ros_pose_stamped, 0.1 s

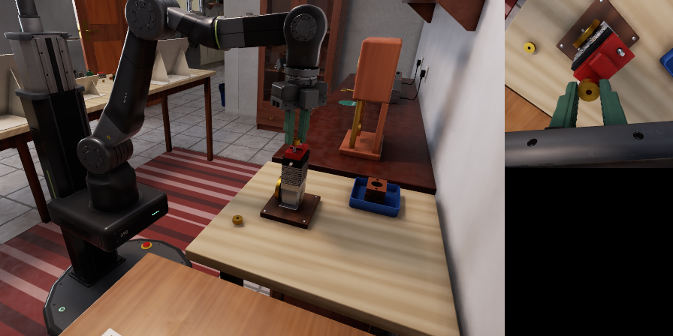R 642 70 205, 0 0 -100, 57 82 0, 23. Base. Camera 871 -540 448, -43 78 -45, 87 49 2
pose: {position: {x: 0.6416, y: 0.0703, z: 0.2048}, orientation: {x: -0.299, y: -0.954, z: 0.002, w: 0.000}}
gripper: {position: 0.0229}
base: {forward: 0.0000, left: 0.0000, turn_left: 0.000}

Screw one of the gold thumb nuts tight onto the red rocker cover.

pose: {position: {x: 0.6417, y: 0.0698, z: 0.2029}, orientation: {x: -0.300, y: -0.954, z: 0.002, w: 0.000}}
gripper: {position: 0.0166}
